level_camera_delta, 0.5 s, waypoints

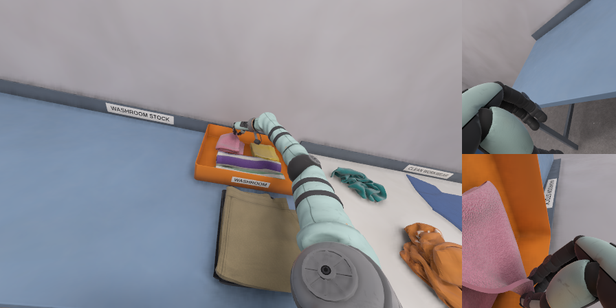R 108 365 736, -3 80 60, -97 -17 19, 4, tips 12 28 105, 18 44 106, 4 46 106. L -534 233 -123, -12 98 13, 68 18 -71, 36, tips 13 -15 105, 17 -63 105, 3 -63 105. Base. Head -46 23. Camera 1246, 12 56 82, 98 -21 0

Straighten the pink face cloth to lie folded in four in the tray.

R514510504501502508496t501503499i500497499m500498499 L500500500500500500501t500500501i500500500m500500500 B500500500
